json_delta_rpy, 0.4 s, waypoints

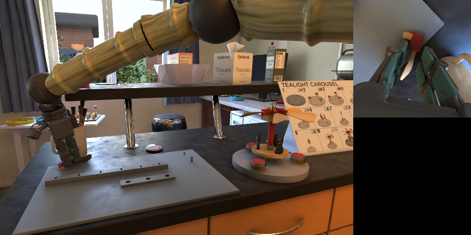R 1017 -15 42, 17 -24 -96, 98 -5 19, 28. Base. Camera 293 206 311, 70 -68 -21, -69 -72 0

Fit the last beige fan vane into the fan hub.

{"arm": {"position": {"x": 0.5, "y": -0.2, "z": -6.0}, "rotation": {"roll": 0.0, "pitch": -0.1, "yaw": 0.0}}, "base": {"forward": 0.0, "left": 0.1, "turn_left": 0.0}}
